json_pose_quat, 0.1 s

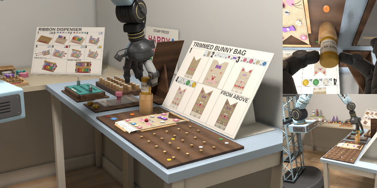R 701 -7 117, 28 3 -96, 18 98 8, 36, tips 0 -32 158, 30 95 176, 0 27 160, -30 94 176. Base. Camera -202 -1001 426, 64 72 -26, 75 -66 0
{"arm": {"position": [0.701, -0.007, 0.117], "rotation": [0.138, 0.096, 0.985, 0.028], "gripper": 0.036, "thumb": [0.000, -0.032, 0.158], "index": [0.030, 0.095, 0.176], "middle": [0.000, 0.027, 0.160], "ring": [-0.030, 0.094, 0.176]}, "base": [0.000, 0.000, 0.000]}

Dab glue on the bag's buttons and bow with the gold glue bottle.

{"arm": {"position": [0.701, -0.007, 0.137], "gripper": 0.048, "thumb": [0.000, -0.039, 0.160], "index": [0.030, 0.108, 0.169], "middle": [0.000, 0.036, 0.160], "ring": [-0.030, 0.107, 0.170]}}
